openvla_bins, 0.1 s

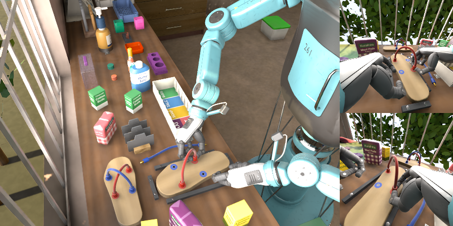R 77 151 824, 24 95 22, -88 30 -37, 2, tips 18 33 107, 19 56 108, 6 45 62. L 158 170 761, -33 8 94, 88 -33 34, 18, tips 17 -24 106, 17 -69 108, 7 -44 74. Base. Camera 707, 0 -72 -69

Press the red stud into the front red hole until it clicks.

128 128 128 128 128 128 0 128 128 128 128 128 128 128 128 128 128 128 128 128 128 128 48 128 128 128 128 128 128 128 128 128 128 128 128
